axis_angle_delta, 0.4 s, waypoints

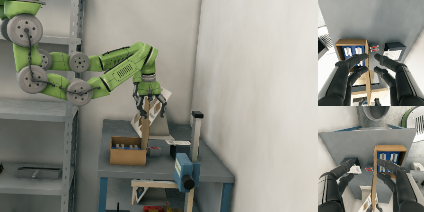R 600 -156 238, 22 20 -96, -93 33 -14, 52, tips 18 -47 147, 18 21 147, -18 21 147, -18 -52 146. L 684 117 239, 7 -29 -96, 96 -25 15, 14, tips 18 15 147, 18 -15 147, -18 -15 147, -18 15 147. Base. Camera -85 -1720 537, 41 90 -15, 91 -41 8

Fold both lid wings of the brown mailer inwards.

right position: 0.0 0.7 -1.6; rotation: 0.82 -0.57 0.08 0.1; gripper: 2.7; thumb: 0.0 2.1 0.0; index: 0.0 -0.6 0.0; middle: 0.0 -0.6 0.0; ring: 0.0 1.9 0.0
left position: -0.1 -0.2 -1.9; rotation: -0.45 -0.09 -0.89 0.4; gripper: 1.4; thumb: 0.0 0.0 0.0; index: 0.0 0.0 0.1; middle: 0.0 0.0 0.0; ring: 0.0 0.0 0.0
base: 0.1 0.0 0.0
